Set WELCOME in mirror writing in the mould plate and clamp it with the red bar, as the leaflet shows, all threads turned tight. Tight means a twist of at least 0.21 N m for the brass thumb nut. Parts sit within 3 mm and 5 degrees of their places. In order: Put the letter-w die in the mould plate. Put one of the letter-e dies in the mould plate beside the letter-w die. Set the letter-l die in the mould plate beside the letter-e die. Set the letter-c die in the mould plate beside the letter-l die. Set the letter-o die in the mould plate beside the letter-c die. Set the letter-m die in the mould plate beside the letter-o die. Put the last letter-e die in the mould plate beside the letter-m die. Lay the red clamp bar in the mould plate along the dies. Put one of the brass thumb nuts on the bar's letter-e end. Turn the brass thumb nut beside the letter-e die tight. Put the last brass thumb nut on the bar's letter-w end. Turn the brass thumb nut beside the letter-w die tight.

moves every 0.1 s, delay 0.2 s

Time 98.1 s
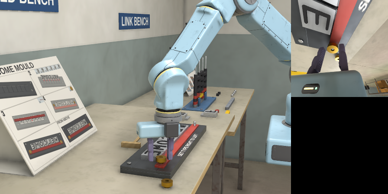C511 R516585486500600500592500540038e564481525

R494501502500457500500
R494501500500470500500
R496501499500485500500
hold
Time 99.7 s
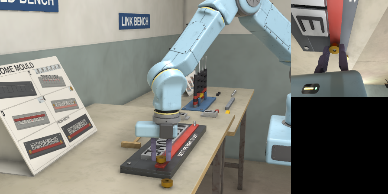C511 R515585483500600500596500472025e568482517

R494500494500555500500
R493500495500557500500
R493500496500555500500
R492500498500555500500
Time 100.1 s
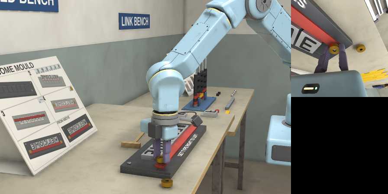C511 R514585481500600500552500415025e571483511

R492500499500556501500
R492500501500556501500e509511481
R493500502500556500500e509511482
R493500503500555500500e508511483
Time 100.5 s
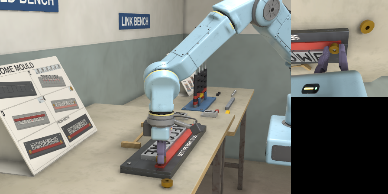C511 R511585481500600500472500404025e574487503

R494500505500556500500
R496500506500556500500
R497500506500555500500
R499501507500556500500
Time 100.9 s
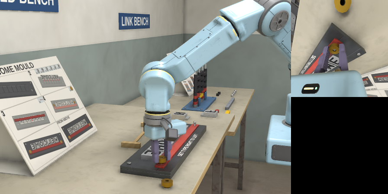C511 R509585482500600500406500466025e578492494

R500501507500556500500
R502501506500556500500
R504501505500555500500e512516483
R505501505500556499500e513518482
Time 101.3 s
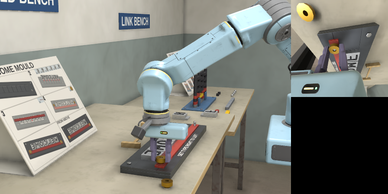C511 R509585485500600500407500537025e581496490

R506501503500555499500
R507501502500556499500
R507501501500556499500
R508501499500554499500
